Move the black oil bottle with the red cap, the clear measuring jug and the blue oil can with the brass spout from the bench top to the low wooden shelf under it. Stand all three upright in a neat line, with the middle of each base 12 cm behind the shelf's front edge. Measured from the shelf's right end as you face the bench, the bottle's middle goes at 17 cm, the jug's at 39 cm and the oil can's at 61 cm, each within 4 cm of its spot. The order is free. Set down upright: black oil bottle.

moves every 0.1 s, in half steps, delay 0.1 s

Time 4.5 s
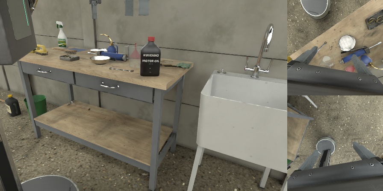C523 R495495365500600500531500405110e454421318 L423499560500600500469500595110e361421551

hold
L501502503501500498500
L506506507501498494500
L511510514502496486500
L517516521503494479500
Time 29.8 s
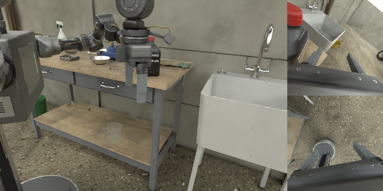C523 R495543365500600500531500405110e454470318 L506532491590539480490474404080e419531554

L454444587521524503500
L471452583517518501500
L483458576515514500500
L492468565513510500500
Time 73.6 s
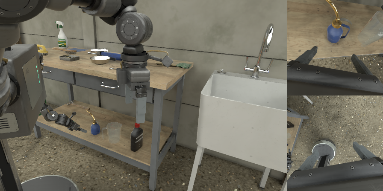C523 R495557365500600500531500405110e454484318 L378713574548570553574500433110e310612535

hold
hold
hold
hold
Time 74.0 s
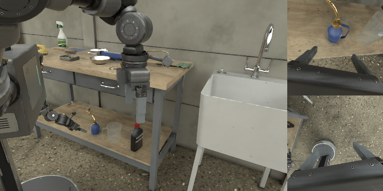C523 R495557365500600500531500405110e454484318 L378713574548570553574500433110e310612535

done
